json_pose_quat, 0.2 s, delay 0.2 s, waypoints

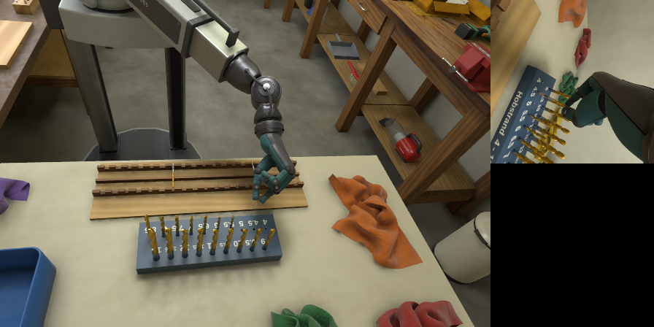R 652 326 933, 59 -58 -56, 64 76 -10, 0, tips 20 38 122, 21 54 121, 6 29 74, -9 26 81, -17 28 71. Base. Camera 988 141 1468, -61 24 -75, 19 97 15
{"arm": {"position": [0.652, 0.326, 0.933], "rotation": [0.424, 0.282, 0.836, -0.205], "gripper": 0.000, "thumb": [0.020, 0.038, 0.122], "index": [0.021, 0.054, 0.121], "middle": [0.006, 0.029, 0.074], "ring": [-0.009, 0.026, 0.081], "little": [-0.017, 0.028, 0.071]}, "base": [0.000, 0.000, 0.000]}

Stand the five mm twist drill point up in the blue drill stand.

{"arm": {"position": [0.665, 0.315, 0.933], "rotation": [0.484, 0.308, 0.787, -0.227], "thumb": [0.021, 0.041, 0.121], "index": [0.021, 0.051, 0.121], "ring": [-0.009, 0.026, 0.080], "little": [-0.016, 0.028, 0.071]}}
